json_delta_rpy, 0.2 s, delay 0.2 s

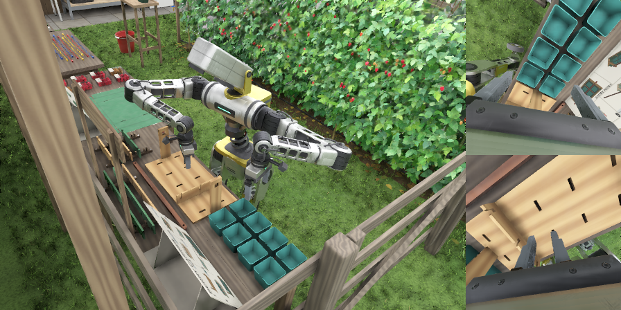R 280 -67 130, -1 0 -100, -49 -87 0, 28. L 290 330 245, 0 -1 -100, 100 10 0, 110. Base. Camera 1059 843 1105, -61 -50 -61, -66 75 4

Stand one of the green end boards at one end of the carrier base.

{"right": {"position": {"x": 6.0, "y": -35.4, "z": 5.5}, "rotation": {"roll": -0.3, "pitch": 0.0, "yaw": -7.9}}}
